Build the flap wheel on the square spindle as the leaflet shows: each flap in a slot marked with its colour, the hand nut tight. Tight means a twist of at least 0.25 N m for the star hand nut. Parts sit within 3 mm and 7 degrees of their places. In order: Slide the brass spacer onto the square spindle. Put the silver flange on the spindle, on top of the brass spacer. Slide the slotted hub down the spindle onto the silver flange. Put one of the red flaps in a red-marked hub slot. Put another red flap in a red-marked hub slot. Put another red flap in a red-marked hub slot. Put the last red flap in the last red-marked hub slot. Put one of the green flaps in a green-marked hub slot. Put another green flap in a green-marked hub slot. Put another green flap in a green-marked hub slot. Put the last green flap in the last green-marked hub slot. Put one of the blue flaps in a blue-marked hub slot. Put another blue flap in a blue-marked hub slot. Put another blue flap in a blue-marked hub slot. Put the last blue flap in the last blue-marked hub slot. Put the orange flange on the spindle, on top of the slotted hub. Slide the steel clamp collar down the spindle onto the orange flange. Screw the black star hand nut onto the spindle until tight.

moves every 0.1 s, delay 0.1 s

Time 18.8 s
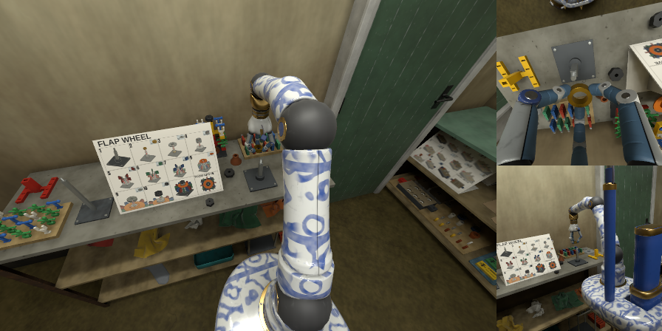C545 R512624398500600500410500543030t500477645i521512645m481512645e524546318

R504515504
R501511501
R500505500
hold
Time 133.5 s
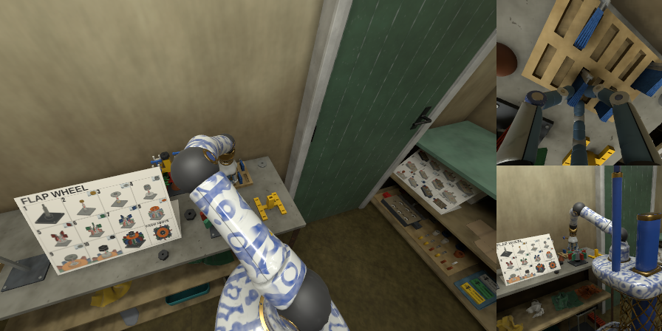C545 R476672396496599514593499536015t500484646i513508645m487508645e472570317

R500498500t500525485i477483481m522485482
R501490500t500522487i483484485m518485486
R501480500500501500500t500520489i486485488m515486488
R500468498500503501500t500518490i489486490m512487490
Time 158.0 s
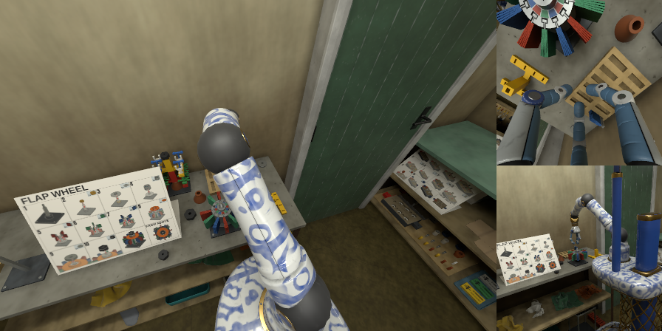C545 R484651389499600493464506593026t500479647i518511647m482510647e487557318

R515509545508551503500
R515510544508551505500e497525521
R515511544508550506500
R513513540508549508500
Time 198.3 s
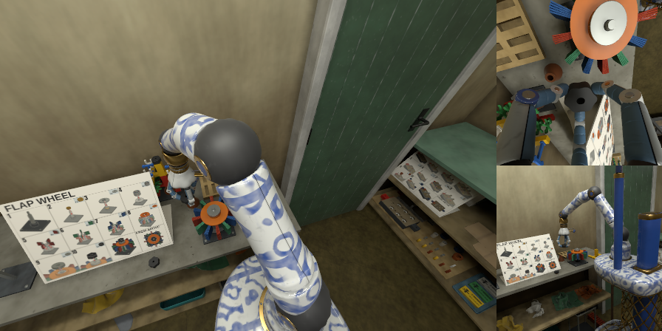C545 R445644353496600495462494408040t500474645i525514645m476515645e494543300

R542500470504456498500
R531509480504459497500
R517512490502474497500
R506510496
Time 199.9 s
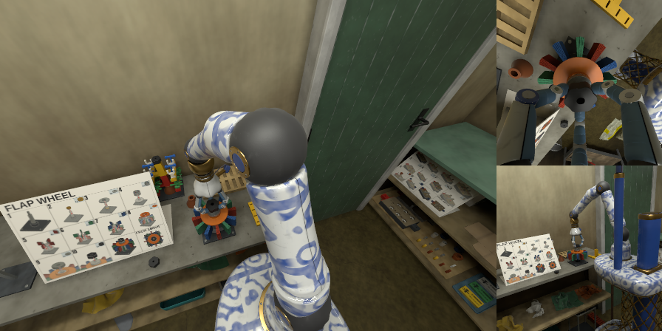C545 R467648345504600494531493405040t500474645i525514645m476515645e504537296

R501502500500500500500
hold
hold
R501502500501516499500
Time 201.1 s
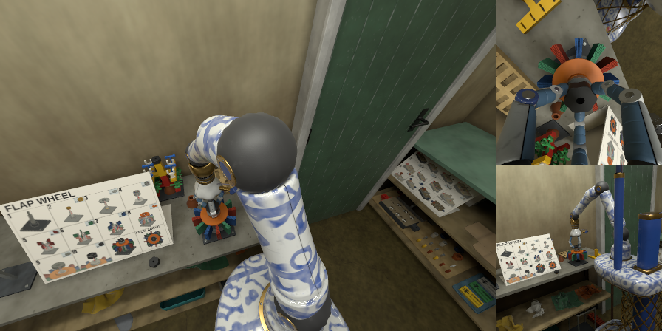C545 R467649345502600495423499437039t500474645i525514645m476515645e501538293

R500502500502556498500
R500501500501556498500i465483479m531479480e490502494
R500501500501557497500
R500501500501557497500
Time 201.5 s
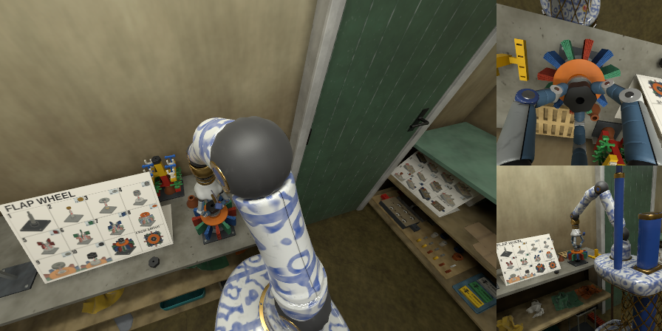C545 R467649345501600496401502513039t500473646i525513645m477514644e498538291

R500501501501557497500
R500501501501557498500
R500501500501556498500
R500501500501556498500t500529484i466485480m531480481e488503492
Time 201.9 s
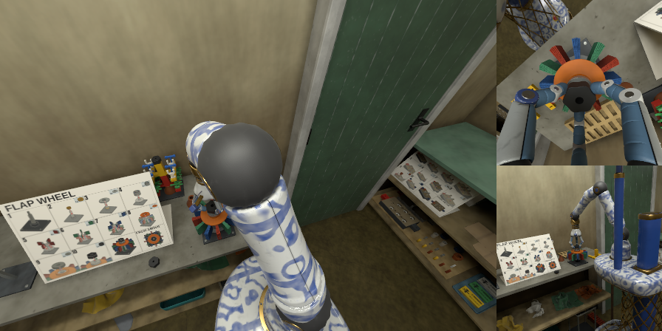C545 R467649345501600497442503581039t500473646i525513645m476513644e496538288

R500501500500557498500
R500501500500557498500
R501501501500556498500
R501501500500556499500
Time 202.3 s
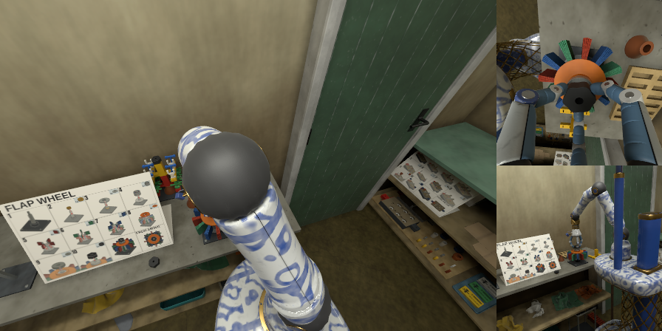C545 R467649345501600498520502598039t500473646i524513644m476513645e492539285

R501501500500556499500i467484482e486506491
R501501500500556499500
R501501500500556499500
R501501500500557500500
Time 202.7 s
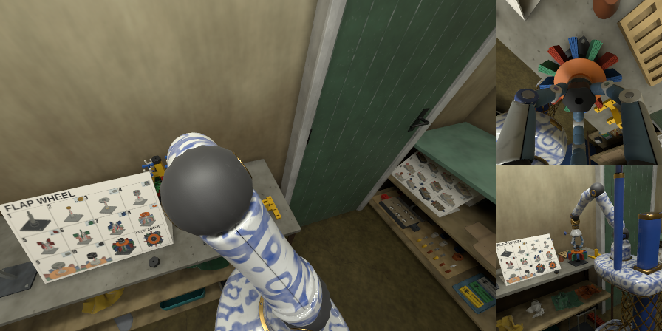C545 R467649345501600498585500553039t500473646i524514644m475513645e487540281

R501501500500557500500
R501501499500556500500e479511488
R501501499500556500500
R501501499500556500500
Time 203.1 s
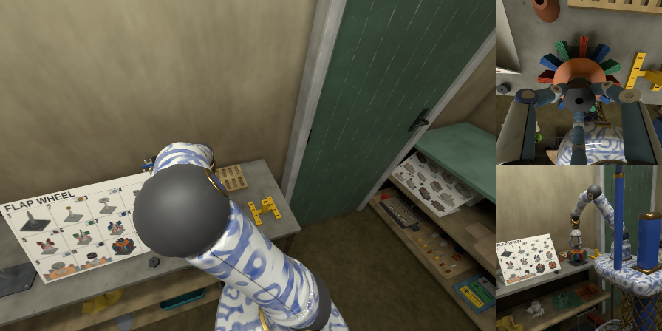C545 R467649345501600499597499474039t500473646i524514644m475513645e480544277

R501501499500555500500
R501501499500549500500
R501501499500541501500
R501501499501524501500
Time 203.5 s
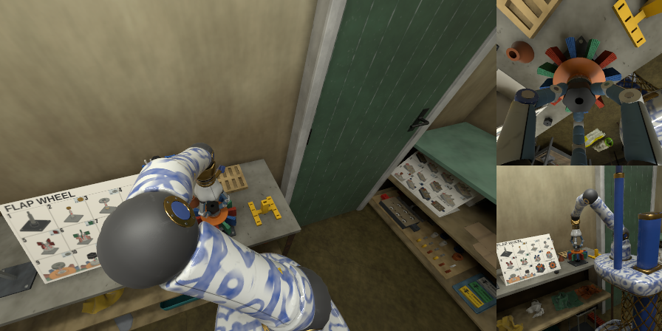C545 R467649345501600500551499414039t500473646i524514644m475513645e471550272

R501501499501509500500i468483482m533481480
hold
hold
R501501499500498501500t500523489i475487488m526485487
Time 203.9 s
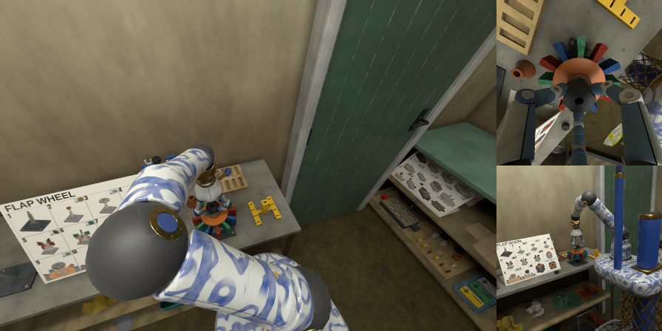C545 R467649344501600500531500405039t500473646i524514644m475513645e469552271

R501501499500497501500t500508497i491495497m509495497
R501501499500496500500t500499500i500500501m500500501
R500501499500493500500t500499500i501500500m500501500
R500501499500481500500t500499500i501501500m500501500
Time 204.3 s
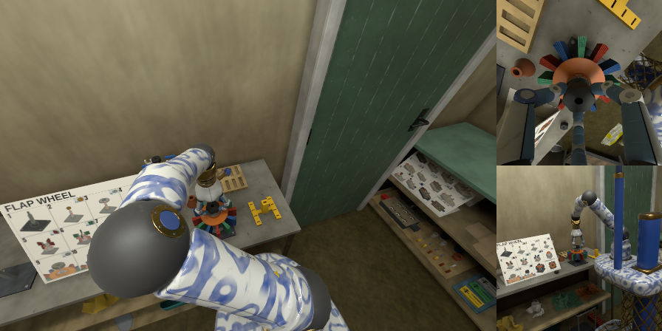C545 R467649344500600500534500406042t500471646i525514645m473513646e470551271

R500501500500467500500t500499500i502501500m499502500
R500501500501455500500t500496500i504502500m497503500
R500500500501448501500t500495500i506503501m495505500
R501499500500445500500i504503501m497503500
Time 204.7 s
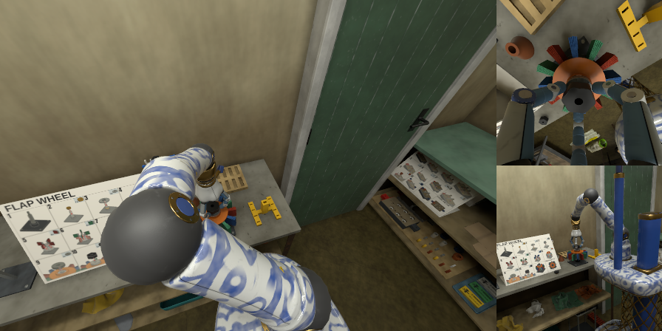C545 R467650344501600500570499429047t500468646i527515645m472515646e474547274

R501499500500444500500m498502501e519489510
R500499500501444500500i501501501
R500499500501444500500
R500499500500444500500
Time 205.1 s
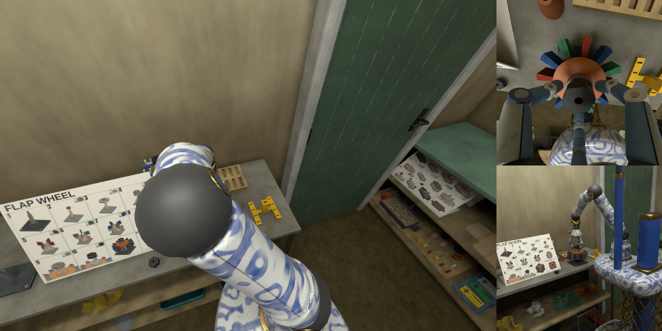C545 R467649344500600500600500502057t500464647i531518646m468518647e483542278

R500500500500444500500
R500500500500444500500
R500499500500444500500
R500499500500444500500
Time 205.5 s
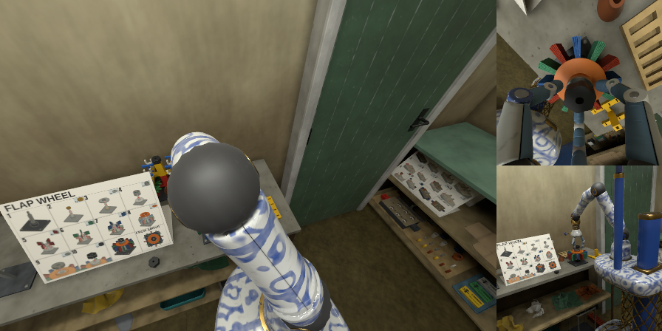C545 R467649344500600500566500575057t500464647i532518647m468518647e490539282

R500499500500444500500e509497505
R500500500500444500500
R500500500500444500500
R501500500501443500500
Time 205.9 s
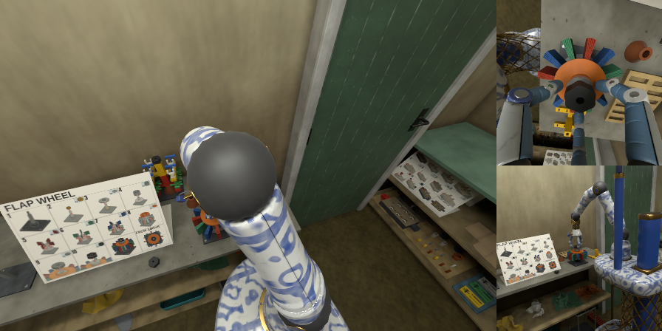C545 R467649344500600500491500600057t500464647i532518647m468518647e495538285

R500499500500443500500
R500499500500444500500
R500500500500445500500
R500500500500444500500
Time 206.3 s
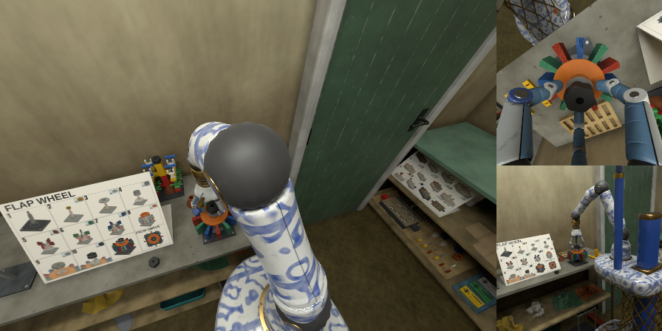C545 R467649344500600500420500560057t500464647i532518647m468518647e499537288

R500500500501444500500
R500500500501444500500e504499502
R500499500500444500500
R500499500500443499500
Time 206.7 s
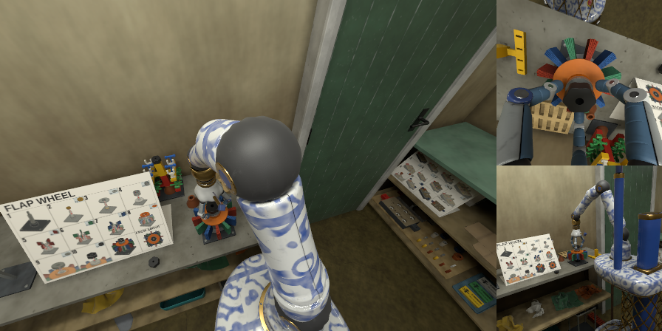C545 R467649344500600500401500483057t500464647i532518647m468518647e501536289

R501500500501444500500
R500500500501444500500
R500499500500444500500
R500500500500444500500
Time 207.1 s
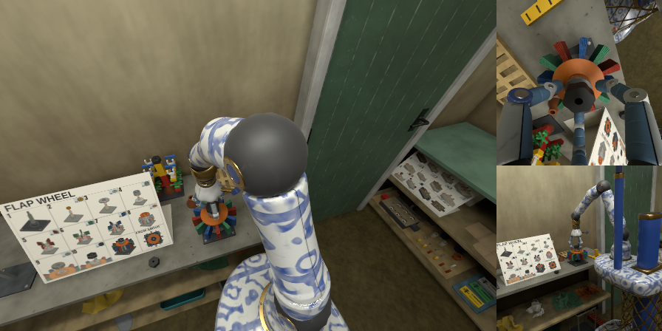C545 R467649344500600500445500416057t500464647i532518647m468518647e504536291

R500500500501445500500t500503500i497498500m503499500
R501500500501451500500t500508500i493496500m508496500
R500499500500460500500t500503499i496498499m504498499
R500500500500477500500t500512496i484491494m516490494e499500499
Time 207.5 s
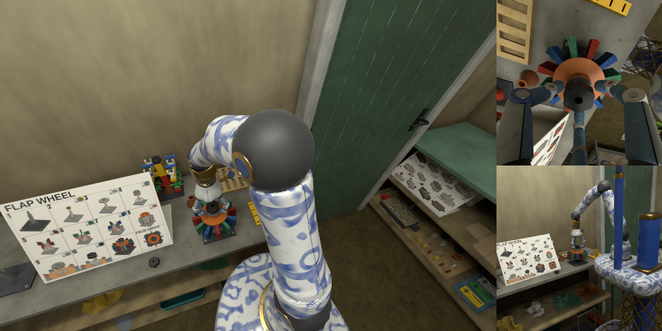C545 R467649344500600500520500402051t500467647i529517647m471517647e506536293

R500500500500496500500t500504500i497498500m503498500
R500500499500516500500t500499501i501500501m500500501
R500500500500532500500t500510497i487493495m514492495
R500500500500544500500t500522490i472485485m527484484
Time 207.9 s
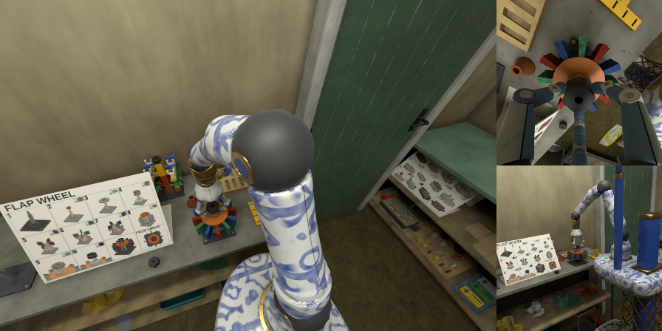C545 R467649344500600500531500405043t500470646i526514646m475515647e505536292

R501500500499551500500t500529486i466481478m534480477
R501499500499554500500t500527486i467482478
R501499500500555500500i468482479
R501499500500554500500t500526487
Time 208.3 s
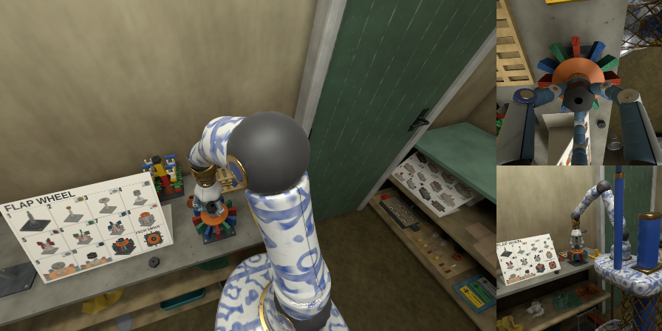C545 R467649344500600500462500408039t500472645i523513645m477514646e504536291

R501499500500554500500m532479478
R501499500499555500500e493500494
R501499500499555501500
R501499500500555500500
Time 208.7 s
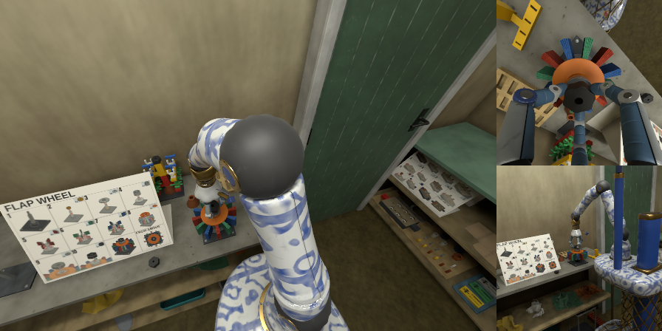C545 R467649344500600500407500462039t500472645i523514645m476514646e502536290

R501498500500554500500
R501498500499554500500
R501499500499554500500
R501499500500555500500e492501493
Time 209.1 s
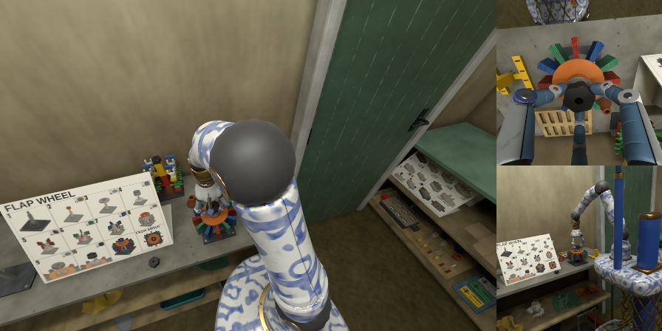C545 R467649344500600500408500540039t500472645i523514645m477514646e499537288

R502498500500555500500
R501498500500555500500
R501498500499554500500
R501498499499554501500
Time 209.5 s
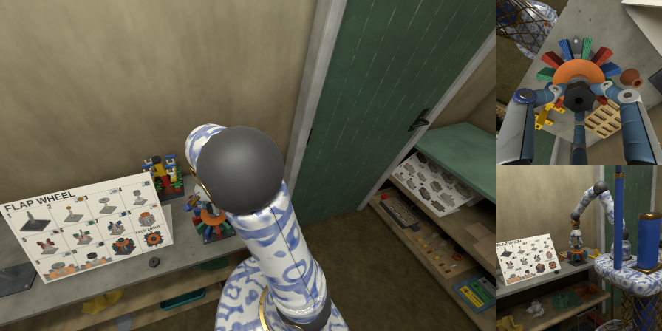C545 R467649344500600500464500593039t500472645i523513645m477514646e496537286

R501498499500555501500i467482478e491502492
R501498500500555500500
R501498500499554500500
R501498500499554500500
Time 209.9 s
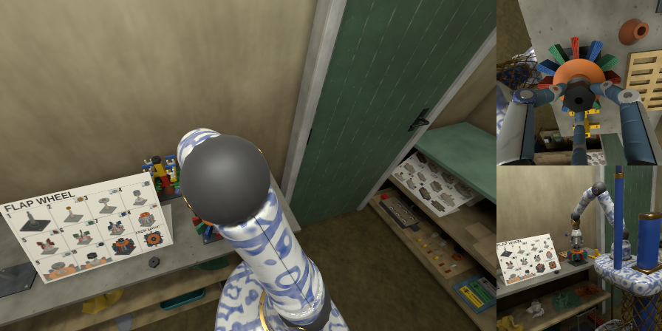C545 R467650345500600500542500591039t500472645i523513645m477514645e492539283

R501498499500555500500
R501498499500555500500e485506489
R501498500500553500500
R500498500500547500500
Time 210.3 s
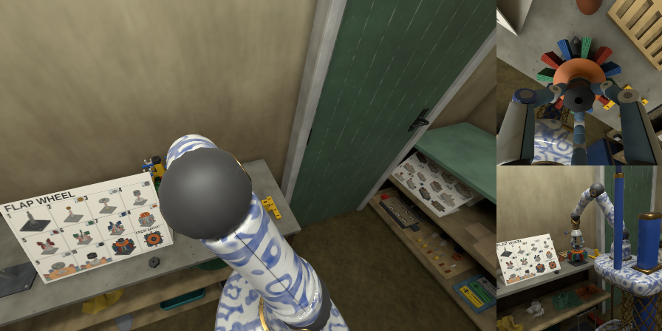C545 R467650344500600500594500534039t500472645i523513645m477514645e486541280

R500498500500539500500
R500498500500523501500
R500498500500509500500
hold
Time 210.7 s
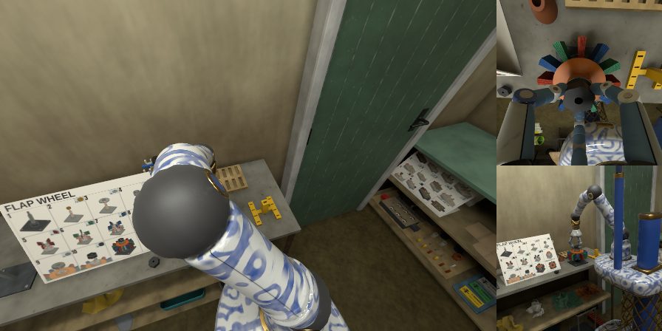C545 R467650345500600500598500479039t500472645i523514645m476514646e481543277

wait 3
R501497500
R501496500
hold
hold
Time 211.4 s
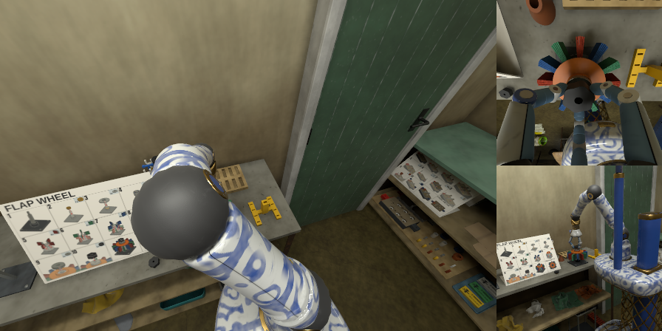C545 R468650344501600500598499478039t500472645i523514645m476514646e481543277

R501496500500498501500t500514495i482490491m518488491
R501496500500497501500t500501500i499500500m501500500
R500497500500497500500t500499500i501500500m500501500
R500497500500494500500t500499500i502501500m500501500
R500498500501482500500t500499499m500501499
